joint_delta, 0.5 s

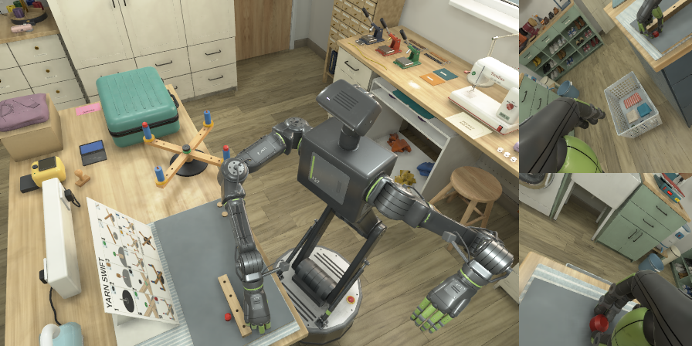R joints 93 -1 -112 68 96 -34 10, 528 149 26, -1 0 -100, 51 86 0, 16, tips 15 30 125, 24 62 126, 6 61 126, -10 40 66, -22 38 59. L joints 126 129 -81 127 101 -97 -9, 201 475 205, 0 1 -100, -98 17 0, 96, tips 15 12 123, 21 -106 124, 4 -106 125, -13 -107 122, -28 -104 102. Torso joints 455. Base. Camera 814 460 1150, -46 -52 -72, -75 66 0

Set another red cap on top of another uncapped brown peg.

R530524501537501490524484t501510497i498496498m500497497r500500495l502501496 L500500501501500500500500 B500500500
